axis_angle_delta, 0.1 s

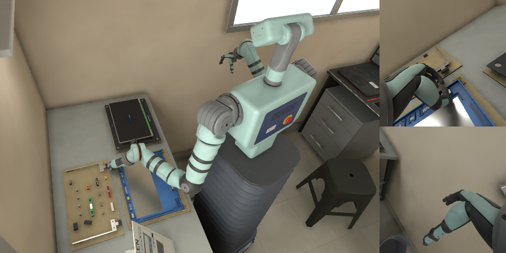R 466 -279 1061, 0 0 -100, 100 0 0, 81, tips 13 -10 103, 18 89 104, 3 90 105. L 331 495 831, 29 -8 -95, -26 -97 0, 4, tips 16 -28 89, 15 -53 92, 5 -36 62. Base. Camera -448 761 2005, 51 -45 -73, -59 -80 9

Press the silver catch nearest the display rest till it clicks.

right position: 0.0 0.0 0.0; rotation: -0.90 0.28 0.33 0.1
left position: 0.0 0.0 -0.9; rotation: 0.83 0.44 0.34 0.1; gripper: 0.6; thumb: -0.1 0.2 0.2; index: 0.0 0.0 0.0; middle: 0.0 0.0 0.0
base: 0.0 0.0 0.0
